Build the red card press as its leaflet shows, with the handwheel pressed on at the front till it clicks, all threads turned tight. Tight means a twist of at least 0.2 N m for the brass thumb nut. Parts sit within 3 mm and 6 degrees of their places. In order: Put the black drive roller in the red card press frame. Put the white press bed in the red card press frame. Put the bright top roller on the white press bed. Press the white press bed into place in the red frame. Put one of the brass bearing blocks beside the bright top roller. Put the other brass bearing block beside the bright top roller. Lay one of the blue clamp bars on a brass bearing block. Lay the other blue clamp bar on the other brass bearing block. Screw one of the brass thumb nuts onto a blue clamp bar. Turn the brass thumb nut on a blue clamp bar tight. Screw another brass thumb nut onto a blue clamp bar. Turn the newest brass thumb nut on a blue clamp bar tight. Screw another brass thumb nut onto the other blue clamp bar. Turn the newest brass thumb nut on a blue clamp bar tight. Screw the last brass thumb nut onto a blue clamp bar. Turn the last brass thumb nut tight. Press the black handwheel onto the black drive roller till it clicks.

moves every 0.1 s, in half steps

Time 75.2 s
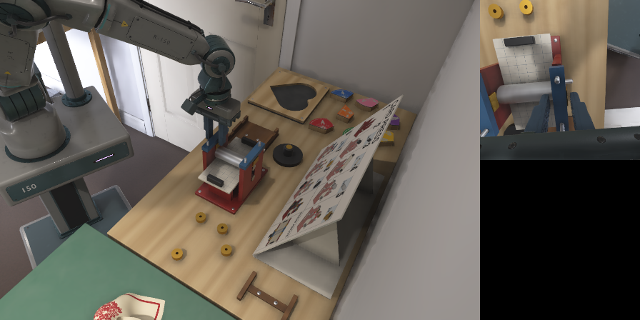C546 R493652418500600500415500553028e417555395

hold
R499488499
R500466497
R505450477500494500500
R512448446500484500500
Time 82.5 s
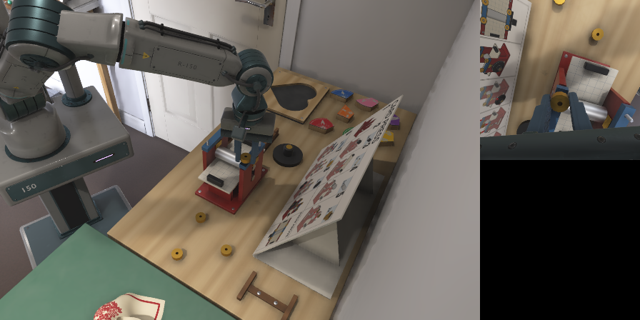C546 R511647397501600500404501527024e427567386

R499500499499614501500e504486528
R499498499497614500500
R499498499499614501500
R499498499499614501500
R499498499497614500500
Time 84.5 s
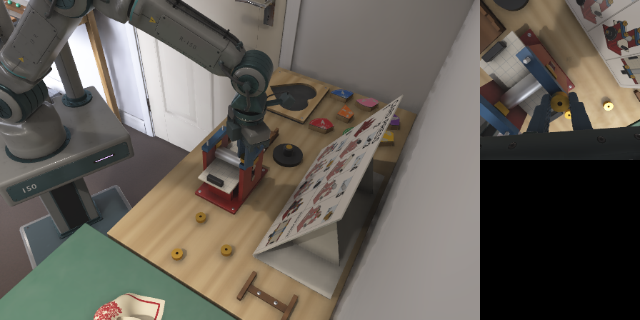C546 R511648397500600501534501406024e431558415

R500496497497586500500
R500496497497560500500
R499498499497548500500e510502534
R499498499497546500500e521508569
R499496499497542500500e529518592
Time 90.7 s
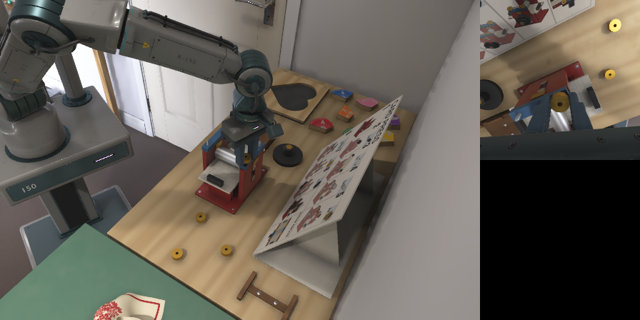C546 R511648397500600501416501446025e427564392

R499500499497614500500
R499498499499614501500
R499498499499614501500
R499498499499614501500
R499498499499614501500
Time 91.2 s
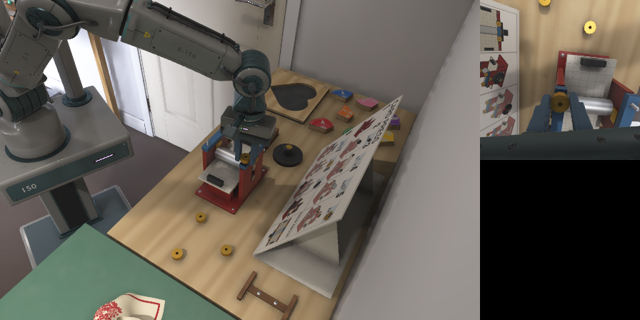C546 R512648397501600501410500544025e428561399

R499498499499614501500
R499498499499614501500
R499498499499614501500
R499498499499614501500
R499498499497614500500
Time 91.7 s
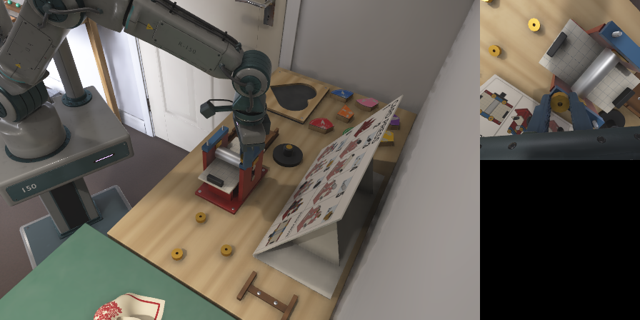C546 R512648397500600501491499600025e430559407

R499498499497614500500
R499498499497614500500
R499498499499614501500
R499498499499614501500
R499498499497614500500
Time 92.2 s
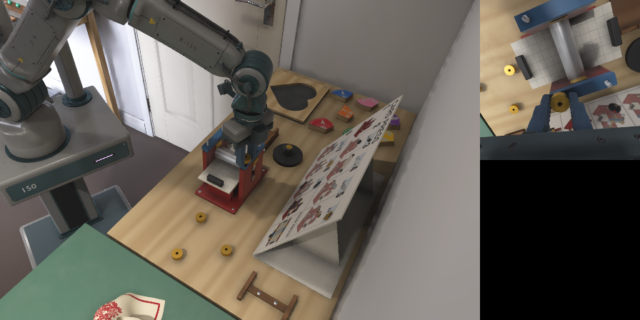C546 R512648397500600501580499560025e431558414

R499496499497614500500
R499496499497614500500
R499496499497614500500
R500496497497614500500
R499496499499614501500
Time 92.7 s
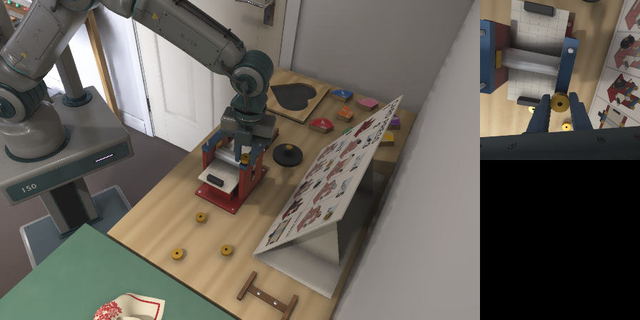C546 R511648397500600500593500463025e433559421

R499496499499614499500
R499496499499614499500
R499496499497614500500
R499496499497614500500
R499496499497614500500
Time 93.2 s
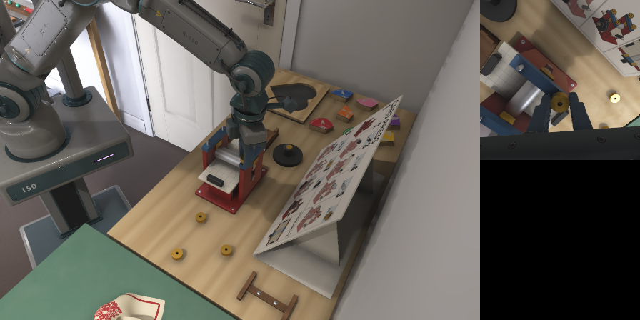C546 R511648397500600501517501401025e435560428

R499496499499614499500
R499494499499594499500e510512536
R499494499497552500500
hold
hold
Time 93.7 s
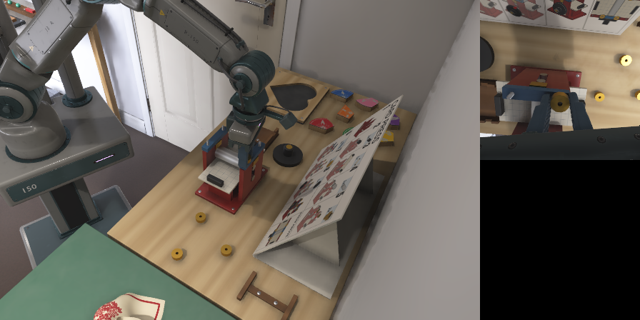C546 R511648397500600500464500407025e437562434

R499494499500500500510
R499494499500500500509
hold
hold
R500502500500494500500
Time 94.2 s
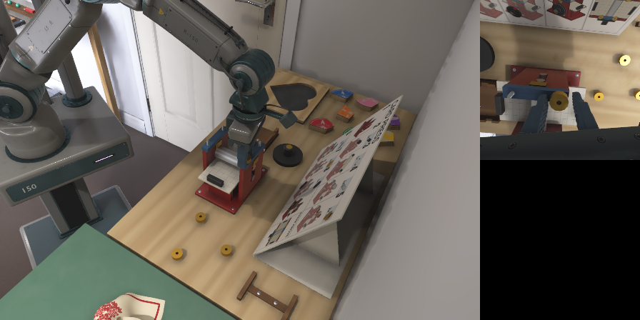C546 R511648396500600500464500407034e437562434

R499502499500458500500
R499502499500416500500
R500502500501392501500
R500500500501386501500
R500500500500386500500
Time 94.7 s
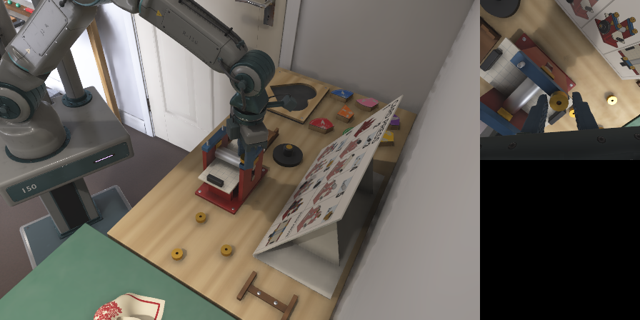C546 R511648396500600500542500409034e435560429

R500500500500386500500
R500500500501386501500
R500500500501386501500
R500500500503386500500
R500500500503386500500
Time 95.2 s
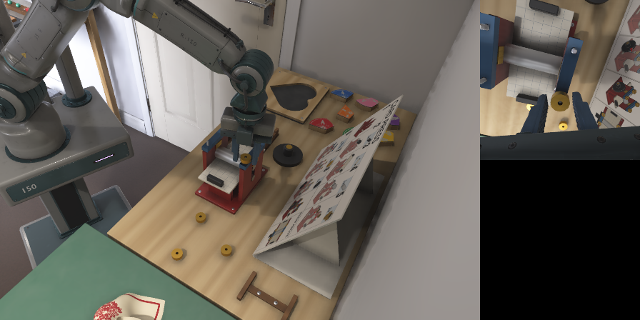C546 R511648397500600500599500488034e433559422

R501500499501386501500
R500500500500386500500
R499500501501386501500
R499500501501386501500
R500500500501386501500
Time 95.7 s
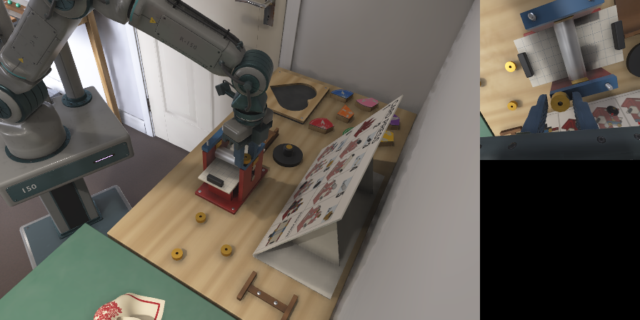C546 R512648397500600500561500579034e431559415

R500500500503386500500
R500500500503386500500
R500500500500384500500
R499500501500384500500
R497500500501386501500
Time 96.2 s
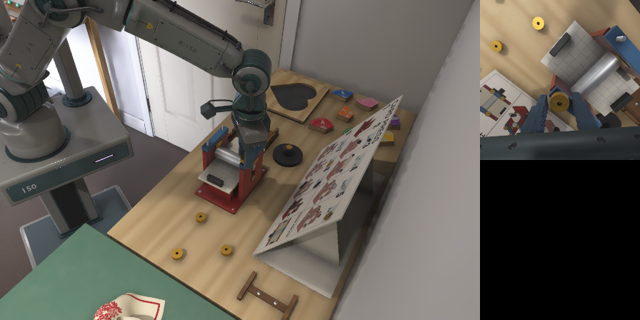C546 R511648397500600500464500593034e430559407

R499500499501386501500
R500500500501386501500
R499500501501386499500
R499500499501386499500
R499500499501386501500
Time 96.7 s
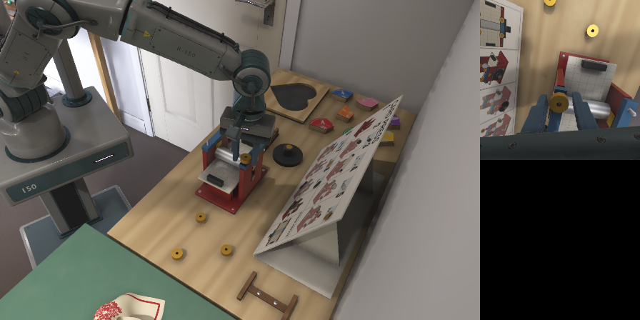C546 R511648397500600500402500518034e428561400

R500500500501386501500
R500502500501386501500
R499500499501386499500
R500500500501386499500
R501500499503386500500
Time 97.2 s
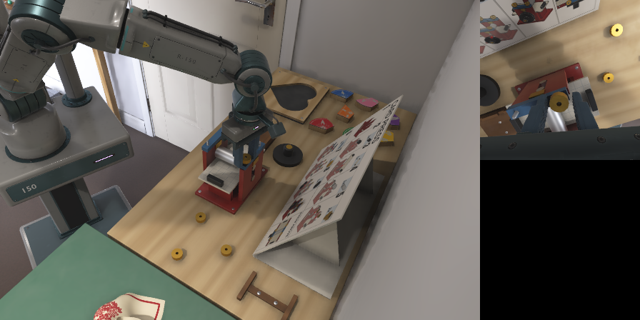C546 R511648397500600500434500425034e427564392

R500500500501386501500
R499502499500390500500
R500500500500426500500
hold
hold
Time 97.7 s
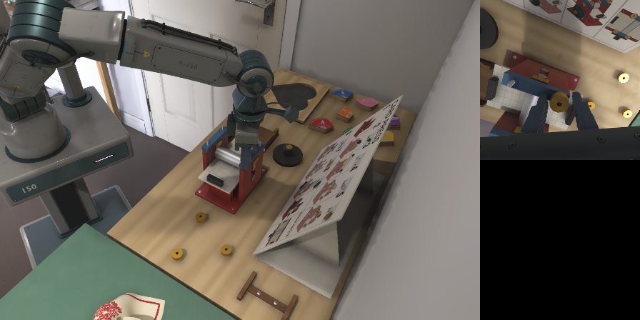C546 R511648397500600500491500400034e427567386

R499500499500500500500
hold
hold
R500498500500500500466
hold
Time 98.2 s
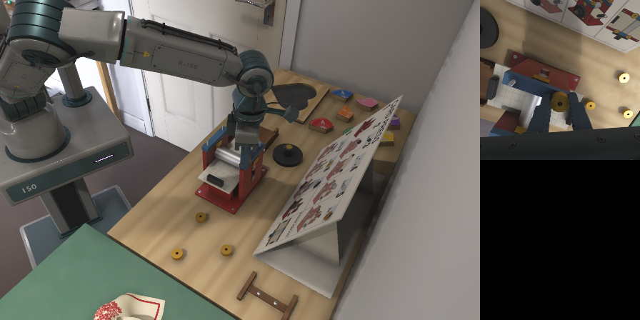C546 R511648397500600500491500400024e427567386

hold
hold
R500498497500506500500
R499500499499540499500
R499500499499582499500
R499498499499606499500
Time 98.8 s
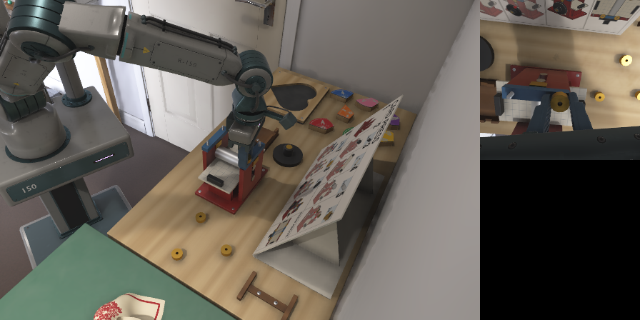C546 R511648397500600500455500411024e427566388

R499498499499612501500
R499498499497612500500
R499498499497612500500
R499498499497612500500
R499498499499612501500
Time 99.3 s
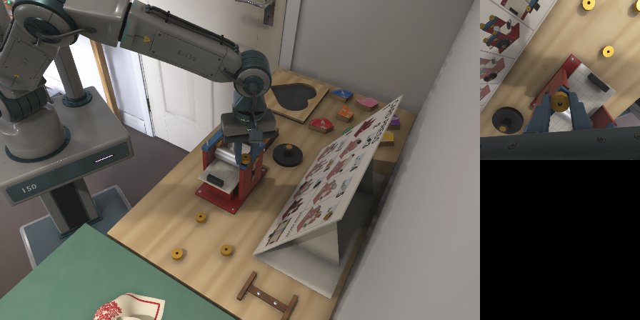C546 R511648397500600501401501489024e428562396

R499498499499610501500
R499498499499610501500
R499498499499612501500
R499498499499612501500
R499498499499610501500
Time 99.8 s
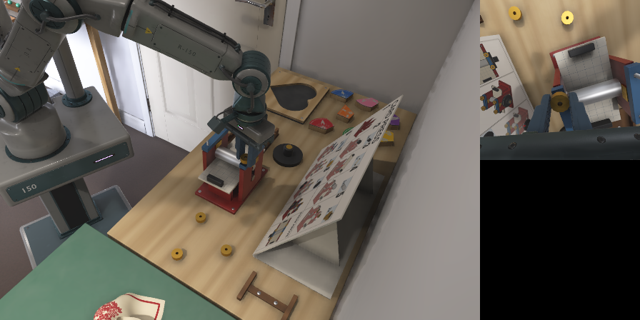C546 R512648397501600501436500577024e429560403

R499498499499610501500
R499498499499612501500
R499498499499612501500
R499498499499610501500
R499496499499610501500
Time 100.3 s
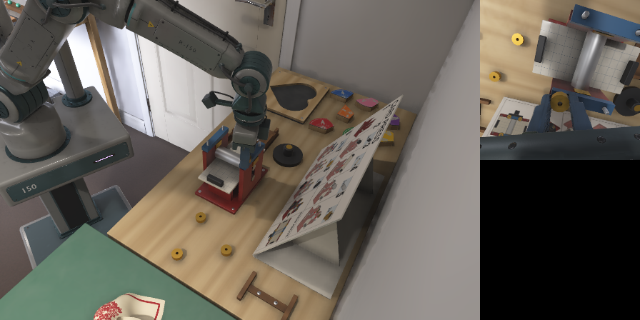C546 R512648397500600501530499595024e430559410

R499496499497610500500
R499496499497610500500
R499496499497610500500
R499496499499612501500
R499496499499612501500
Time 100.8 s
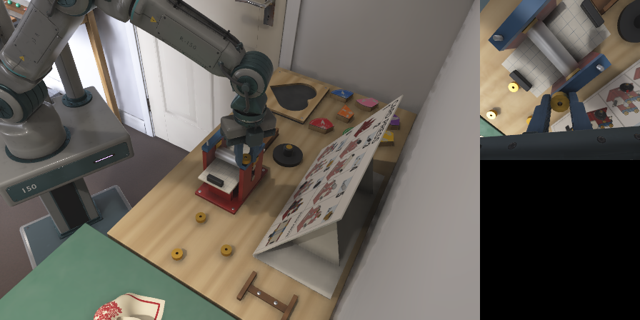C546 R512648397500600501596499527024e432559417

R499496499497610500500
R499496499497610500500
R499496499497610500500
R499496499499610501500
R499496499497612500500
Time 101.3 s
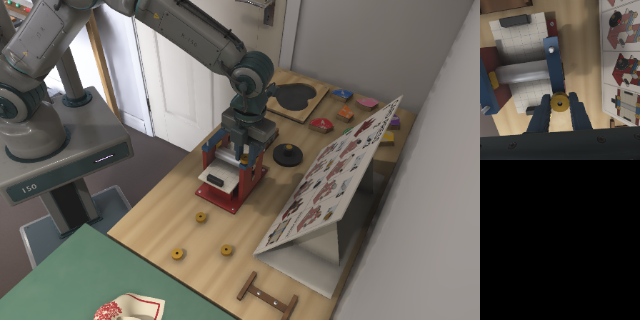C546 R511649397500600501576500435024e434559424

R499496499497612500500
R499494499499610499500e510506534
R499494499499610499500
R499494499497606500500
R499494499497572500500
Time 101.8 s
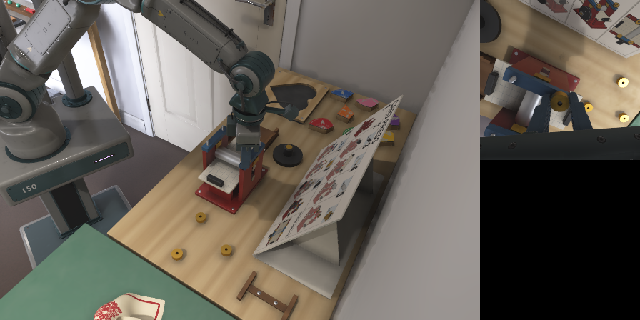C546 R511649397499600500491500400025e436561432

R500494497499532499500
hold
hold
R500496497500502500510
R500496497500502500509
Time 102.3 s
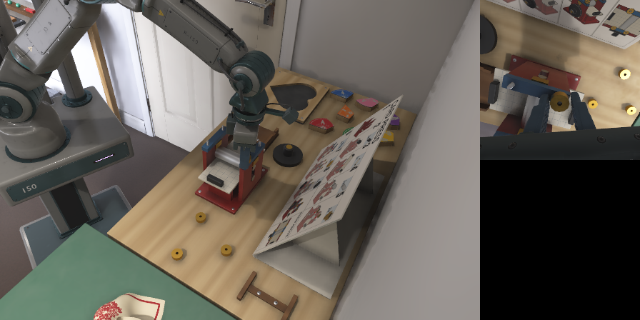C546 R511648396500600500484500401035e437562433

R499496499
hold
R499500501
R496482499500498500500
R491462495500492500500
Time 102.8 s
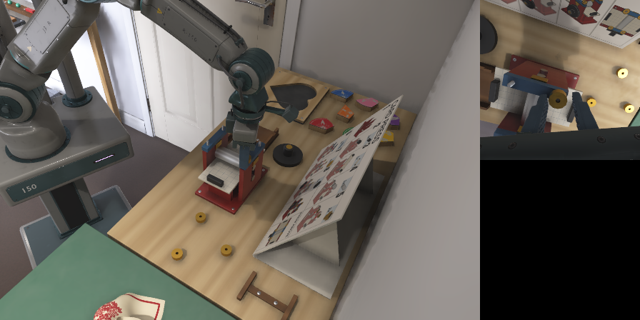C546 R511646396500600500485500401034e436561432

R475460482500462500500
R461474466500428500500
R460500452501410501500
R473520447501404501506
R488540448501402501500
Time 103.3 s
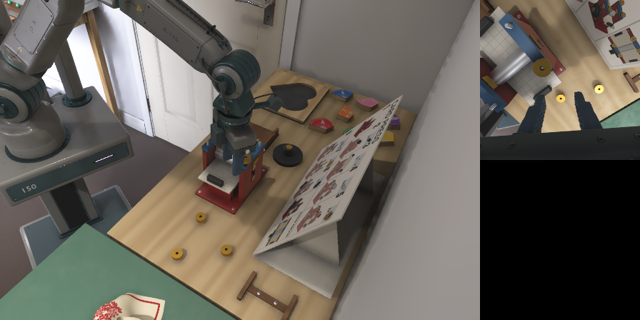C546 R503644386500600500551500414040e430556425

R498548449500402500500
R503552453500404500500
R506552456501404501500
R506552456501402501500
R504554455503402500500
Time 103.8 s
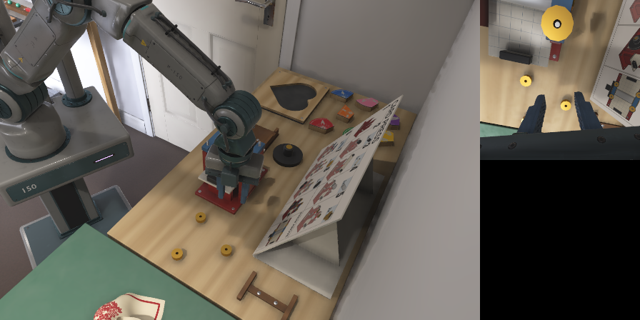C546 R505657374499600500599501483040e434561412

R501554455501402499500
R498552452501404499500
R494548451500404500500
R490544449500404500500
R483538451500408500500
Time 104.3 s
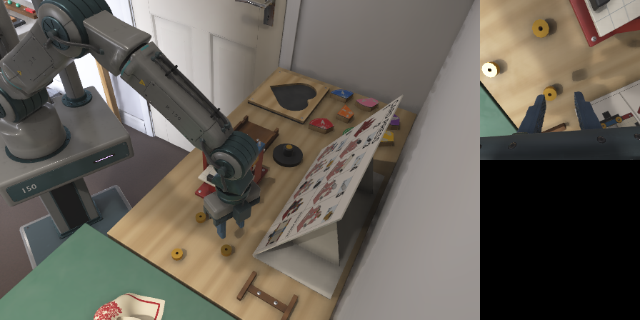C546 R504670361500600500577500564040e435569398

R479530455501418501500
R485516472500448500500
R494506489
R500500500500496500500
hold
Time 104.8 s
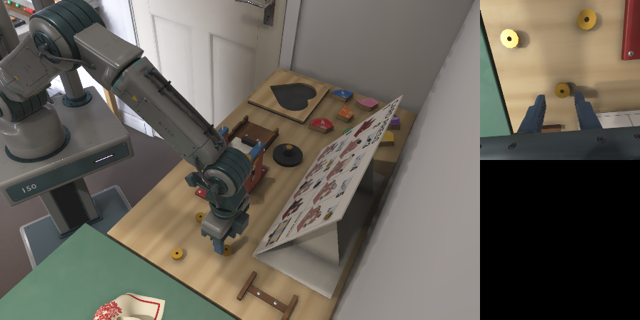C546 R501673356500600500553500585040e434571391

hold
R503514503500516500500
R506532505500526500500
R504544504500522500500
R501544501
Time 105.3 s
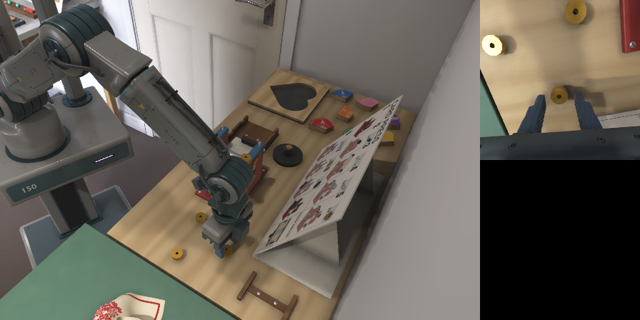C546 R502680357500600500564500577040e436574391

R500534500
R500520500
hold
hold
R500500500
R500500500500500500460
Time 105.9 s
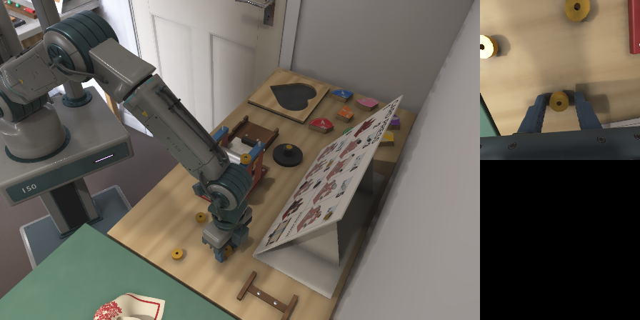C546 R502684357500600500564500577040e438576391

hold
hold
hold
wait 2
R500476503500492500500
R500452506500480500500
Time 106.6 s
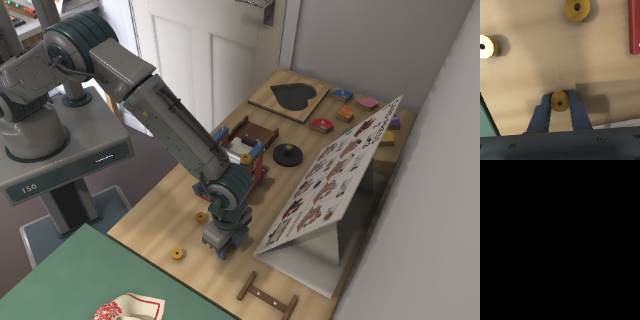C546 R502682357500600500563500578024e437575391

R500436511500450500500
R501434517501422499500
R504434523503406500500
R505434524501402501500
R507438528501402501500
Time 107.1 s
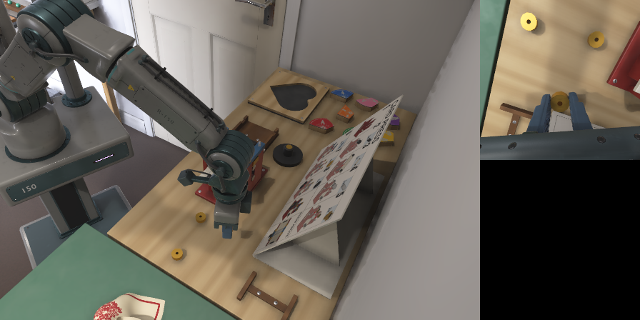C546 R503665362500600500501500600024e430567390

R507440531500404500500
R507440534500404500500
R510442536501402501500
R513446542501402501500
R514450546503404500500
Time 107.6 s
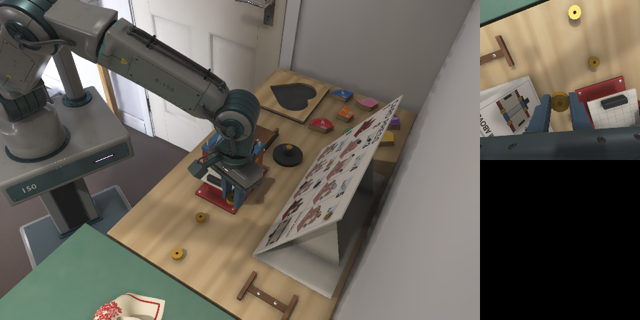C546 R505650371500600500424500565024e425563391

R513454551503404500500
R514458552500402500500
R519464556500402500500
R520470560503404500500
R519476562503404500500
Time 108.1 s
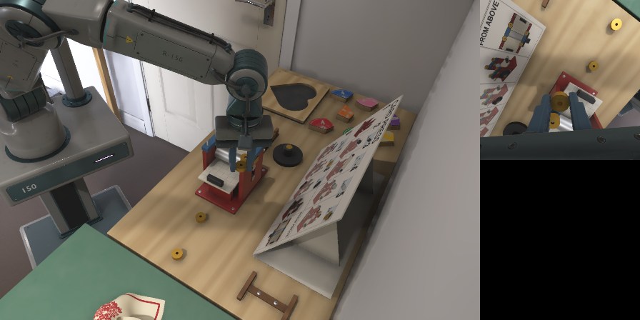C546 R509640385500600500401500483024e424561392

R520480563501402499500
R522486564500402500500
R523494566500404500500
R525502564501404501500
R523506563503404500500
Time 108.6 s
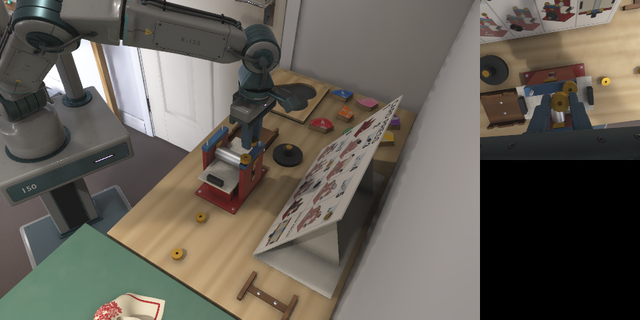C546 R514637402500600500449500414024e428565392

R523516554503412500500
R521520542501426499500
R512514522500456500500
R503506508500482500500
hold
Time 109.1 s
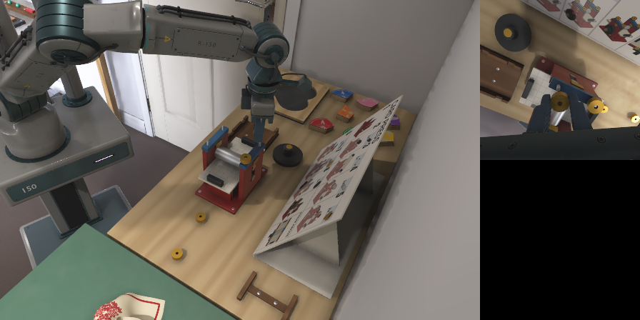C546 R518640411500600500500500400024e433569392

hold
R506506500
R511514502
R509522503
R504522501
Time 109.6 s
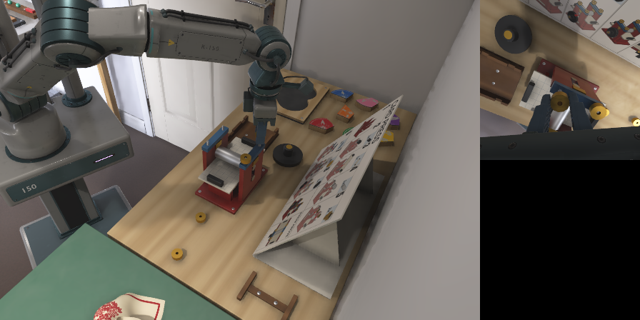C546 R520643411500600500500500400024e435571393

R500518500
R500514500
R499512499
R499510499
hold
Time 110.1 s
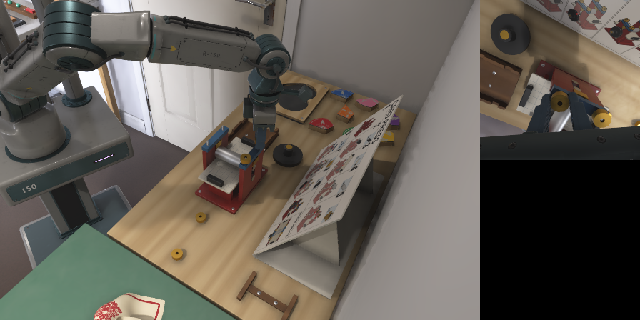C546 R520647411500600500500500400024e436572392

hold
hold
R500500500499546501500
R500500500497590500500
R500500500497612500500
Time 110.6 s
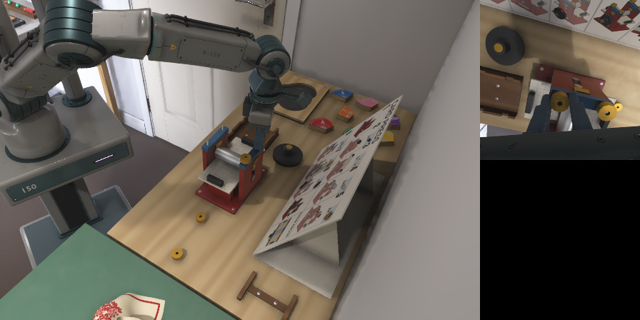C546 R520647411500600501470501405024e436571394

R500500500497614500500
R499500499497614500500
R499500499497614500500
R499500499497614500500
R499500499496614502500
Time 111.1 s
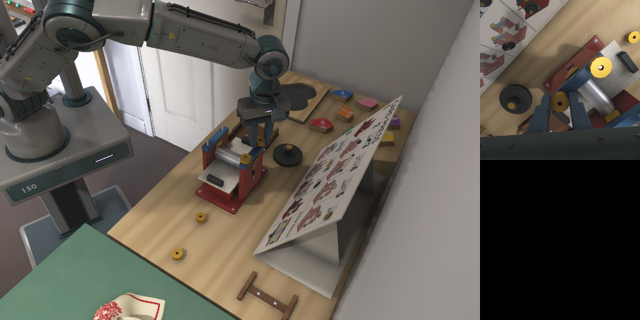C546 R520647412500600501403501476024e435567401

R499500499496614502500
R499498499497614500500
R499498499497614500500
R499498499497614500500
R499498499497614500500
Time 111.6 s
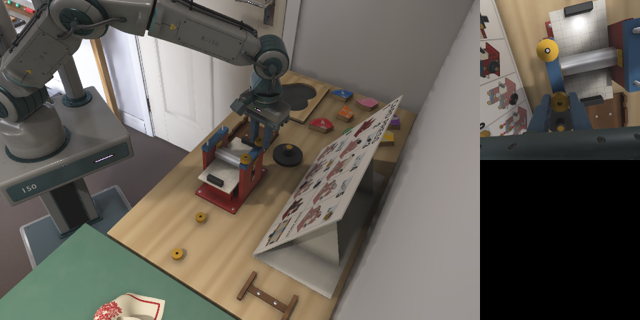C546 R520647412500600500429500570024e436565409

R499498499499614499500
R497498500499614499500
R497498500497614500500
R497498500497614500500
R497498500497614500500
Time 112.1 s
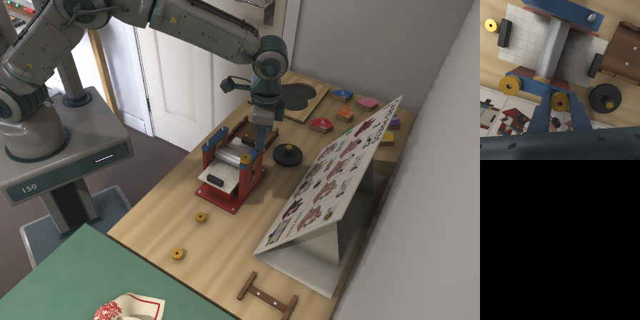C546 R520648411500600501523499597024e437563416

R497498500497614500500
R497498500497614500500
R497498500497614500500
R497498500497614500500
R497498500497614500500
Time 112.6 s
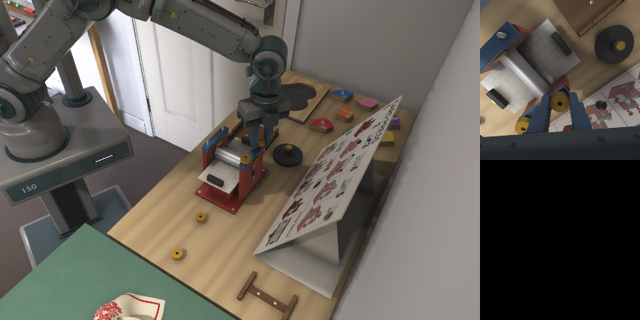C546 R520648411500600500595500531024e437563423

R497496500497614500500
R497496500497614500500
R499496499499614499500
R499496499499614499500
R499496499499614499500
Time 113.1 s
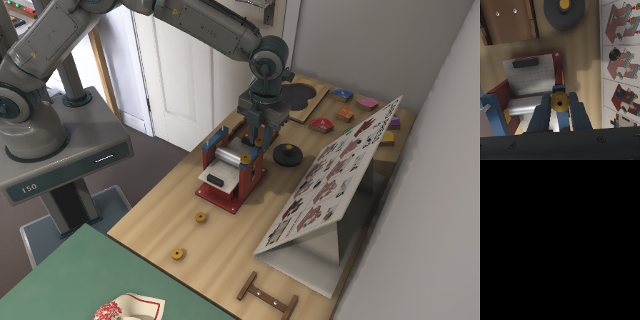C546 R520648411500600500576501435024e438563430

R500496500497614500500
R499496501496612499500
R500496500496602499500
R500496500499590499500
R500496500499572499500e505508532
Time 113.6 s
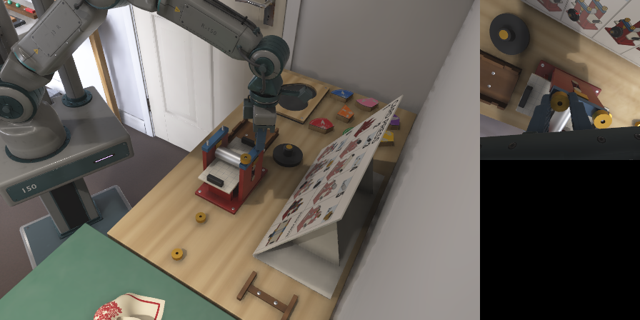C546 R520648411499600500493500400024e440565436

R500494500499540499500
R500494500499514499500
hold
hold
R499496499499500499510
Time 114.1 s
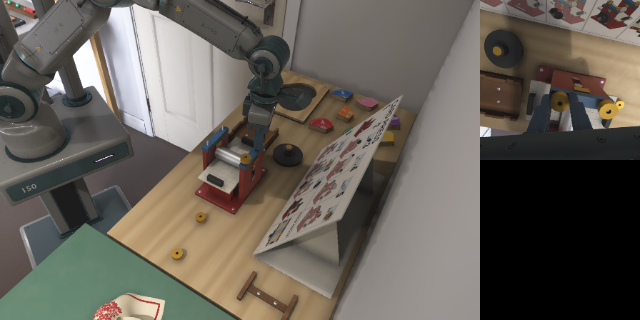C546 R520648411499600500474500403024e441566439

hold
hold
R500500500
R500502500500482500500
R500500500501440501500
